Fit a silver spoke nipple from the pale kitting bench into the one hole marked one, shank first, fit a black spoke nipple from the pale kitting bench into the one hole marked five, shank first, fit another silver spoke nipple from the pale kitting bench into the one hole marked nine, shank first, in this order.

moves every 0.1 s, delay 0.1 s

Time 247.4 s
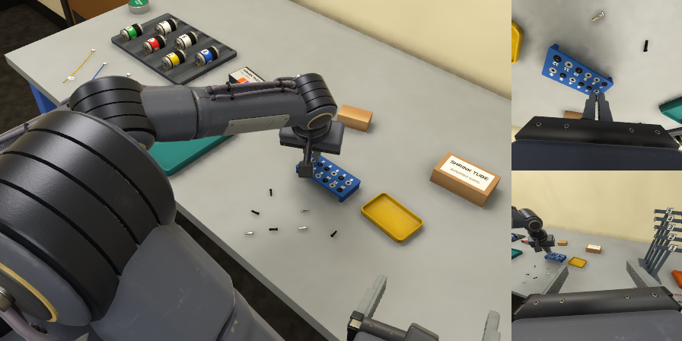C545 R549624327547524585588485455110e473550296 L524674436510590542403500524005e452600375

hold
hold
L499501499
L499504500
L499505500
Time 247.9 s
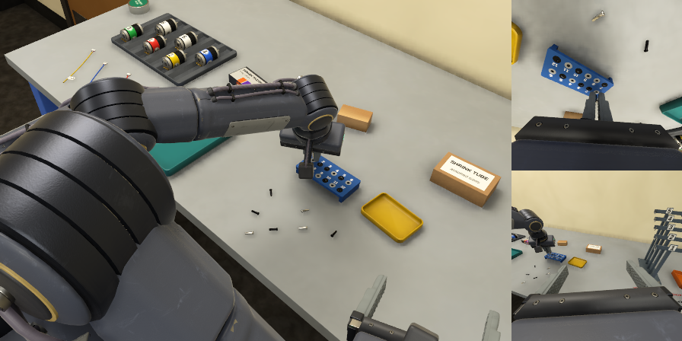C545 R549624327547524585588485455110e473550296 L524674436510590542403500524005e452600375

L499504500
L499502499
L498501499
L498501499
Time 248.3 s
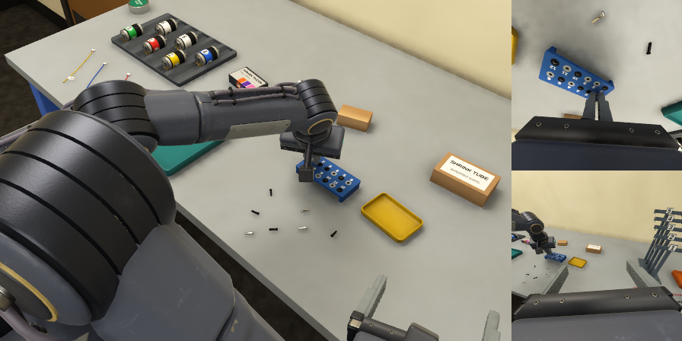C545 R549624327547524585588485455110e473550296 L525676436510590542403500524005e453601375

hold
L499501500
L499500500
hold
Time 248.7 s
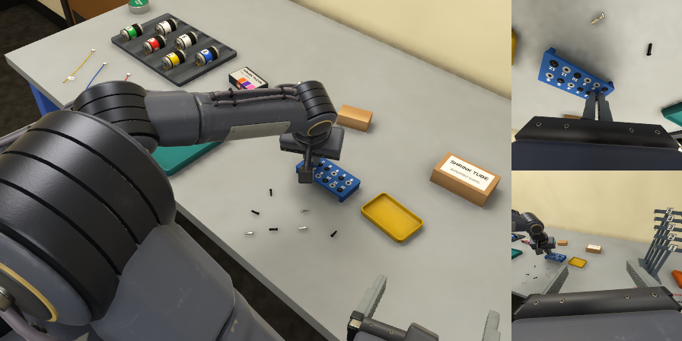C545 R549624327547524585588485455110e473550296 L524677436510590541403500524005e453601375

hold
L499499500500500500517
L499498500
hold
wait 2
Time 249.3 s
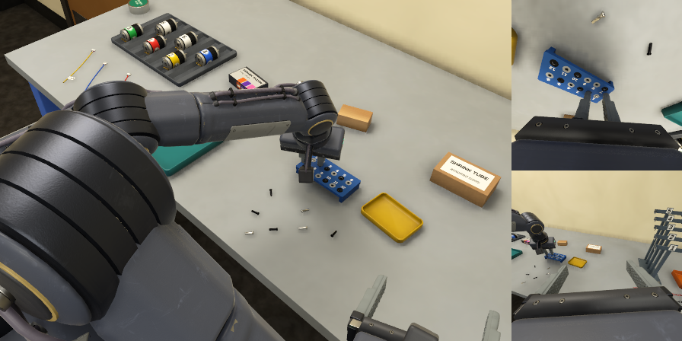C545 R549624327547524585588485455110e473550296 L525676436510590541403500524022e453601375

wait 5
R492504509499495501460 L497493499497496500500
R486510519499490502460 L495486499494491501500
R479516530498485502460 L491480500490487501500
R476519535497483502500 L485479500488485502500
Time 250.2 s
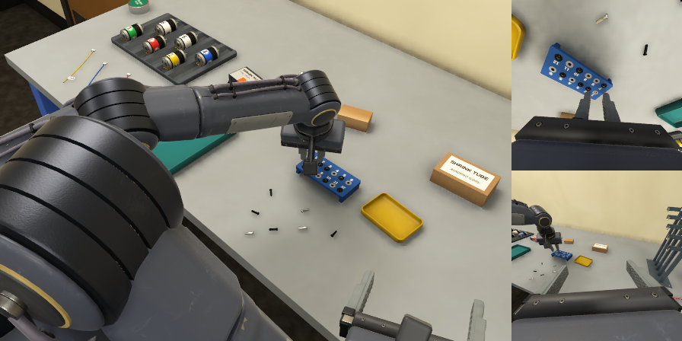C545 R544628334536527589593487466103e475551295 L523672436505593535401500514022e452601379

R473521539497481503460 L478476499487484501500
R472523541497480503460 L471477498487484500500
R472524540497481503460 L466478498487484499500
R471524541496481502462 L462478498487484499500e481469504
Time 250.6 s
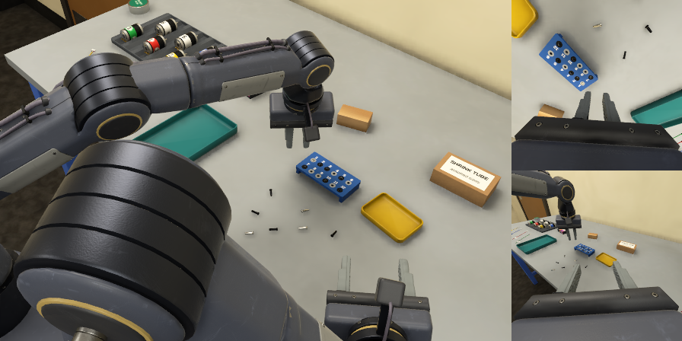C545 R533638351510532594599490493046e484554293 L513663435499598518400501491022e447593384

R471524541496481502500 L457478499488485499500
R471525542496481501500 L453478499488484498500
R472526541496482501500 L450478499487484497500
R472526541496482501500 L448479499487484496500
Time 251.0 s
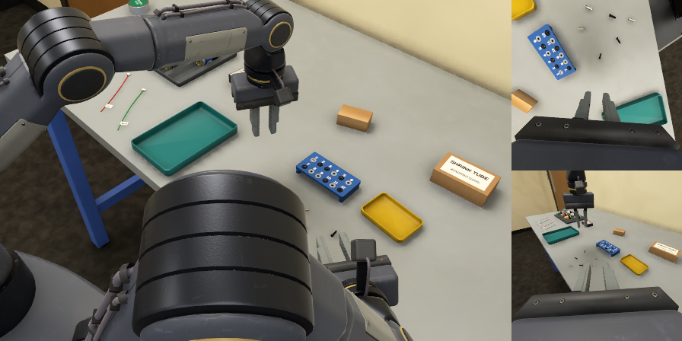C545 R523647366487536592598492517022e494557293 L497655435500600503404501471022e439582384

R472526539496482501500 L446480499488484496500
R473526538495482500500 L444480499488484495500
R474525537495482500500 L444480499488484494500
R475524536496481500500e534526525 L444481500489484494500
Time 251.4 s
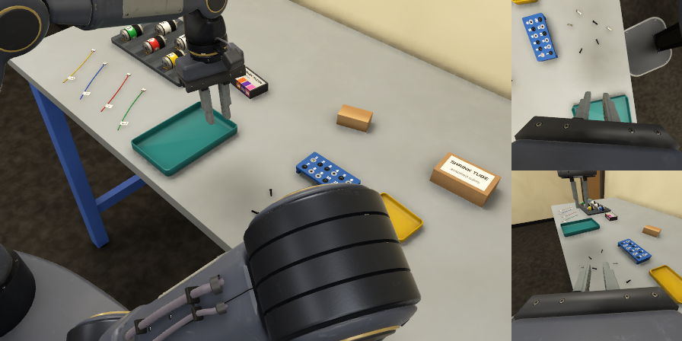C545 R511659384461542582589495545022e513568301 L473646434510598485415501448022e418564387

R477524534496481499500e531527529 L444481500490484493500
R479523531496482499500 L446482499490485493500
R480521528496482499500 L448482499490485492500e453483499
R481520526496482498500 L451483500490484492500
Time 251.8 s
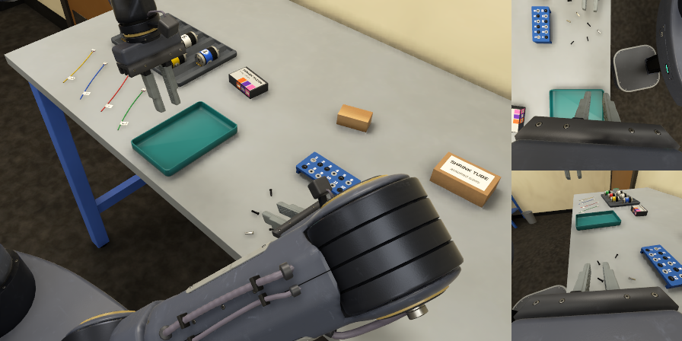C545 R502669397441546566574498567022e524578314 L452639433525593475428501430022e397555386

R483520523496482498500 L453483500491484491500
R485518520496483498500 L457484500492484491500
R489514514497485498500 L467487499494487492500
R492509509498489498500 L477490499495491494500
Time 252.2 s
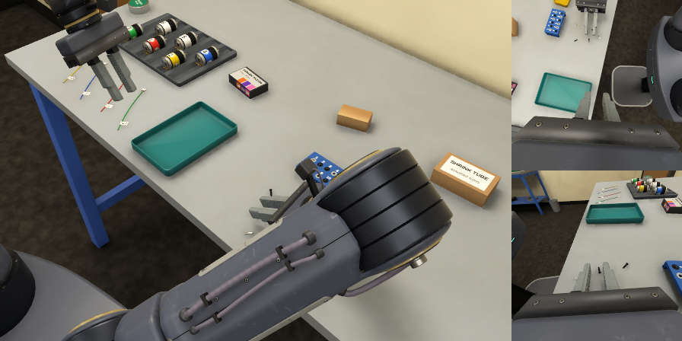C545 R496677406428551548555500583022e527586329 L435633433543586473445501416022e377551384

R496504503499495499500 L489495499498496497500
L495498499499498499500
hold
R500499499500500500500
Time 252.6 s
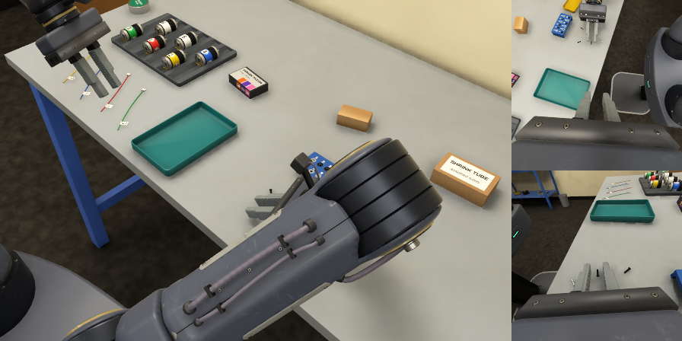C545 R495678406427552544551500586022e527587332 L432631433547584472449500414022e373551384

L500499500
R500500500
R500502499500499500500
R501503498500498500500
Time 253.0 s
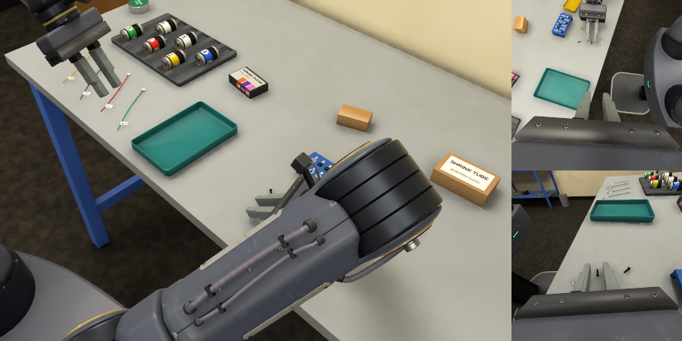C545 R496679406426552543551500586022e527587332 L432631433547584472449500414022e374551384

R501504498
R500505499
R499505500
R500504500
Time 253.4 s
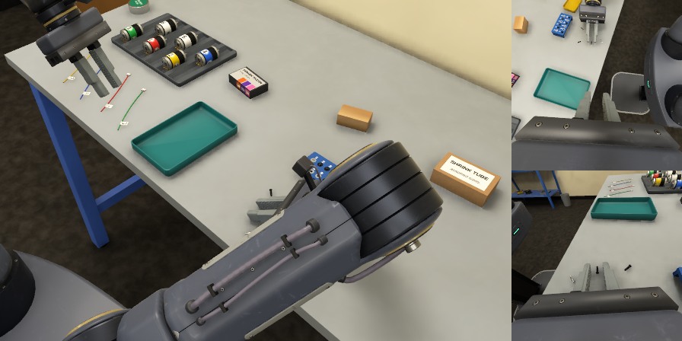C545 R496680406426552542550500587022e528589333 L432631433547584472449500414022e374551384

R499499499
hold
R500499500
hold
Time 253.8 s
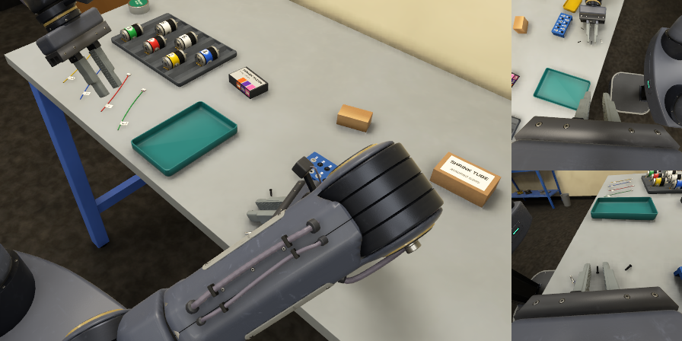C545 R496680406426552542550500587022e528589333 L432631433547584472449500414022e374551384

hold
hold
R499500499500500500478
hold
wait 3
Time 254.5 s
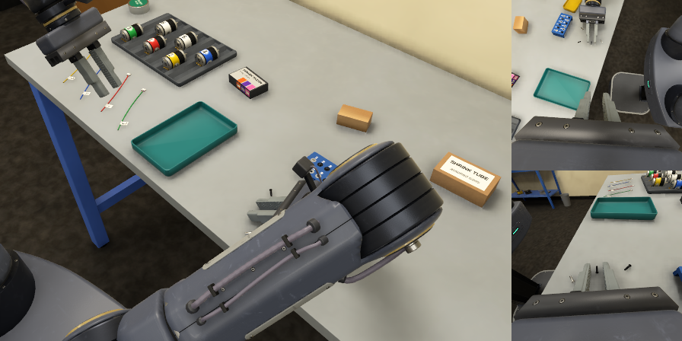C545 R496680406426552543550500587012e528589333 L432631433547584472449500414022e374551384

hold
hold
hold
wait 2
R500495499501497495500
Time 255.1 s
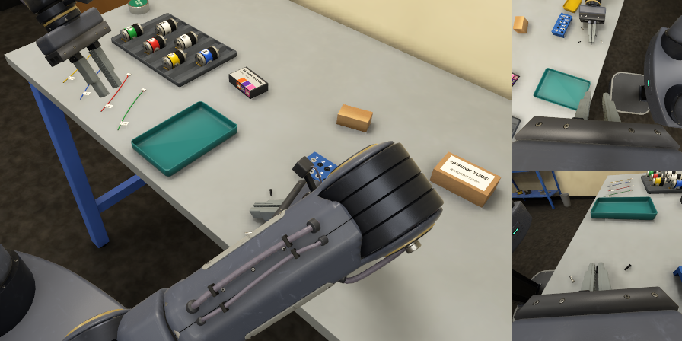C545 R496680406426552542550500587005e528589333 L432631433547584472449500414022e374551384

R500491500502493491500
R501486501502490487500
R504486502502489485500
R507486503503489484500
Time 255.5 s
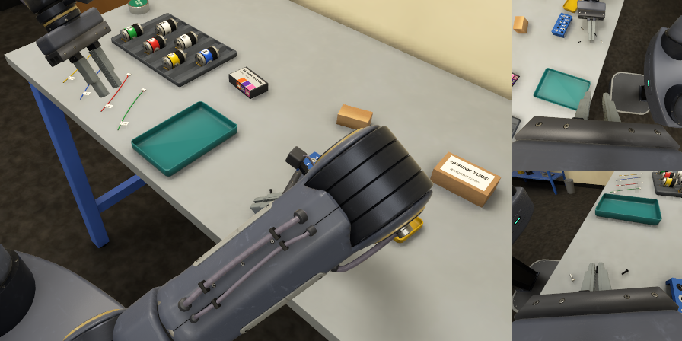C545 R497676407431563535538490592005e522582334 L432631433547584472449500414022e374551384

R509487504503489484500
R512487505503488483500
R514489506503488483500
R516491506503488483500
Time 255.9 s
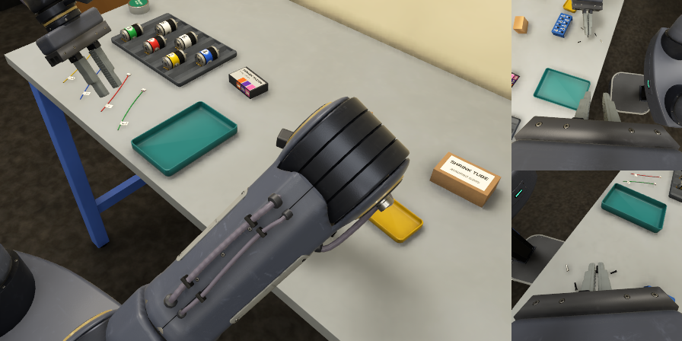C545 R502671409442576528519479596005e517576335 L432631433547584472449500414022e374551384

R517492506503489484500
R519492508503489484500
R520493508502489484500
R521495508502488483500
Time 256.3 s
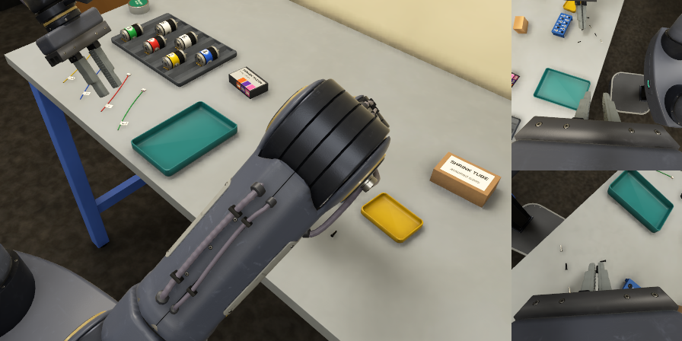C545 R510668412456587523498474596005e512574338 L432631433547584472449500414022e374551384

R520496509503488483500
R522497509503488483500
R522498509503489484500
R522499509503489484500
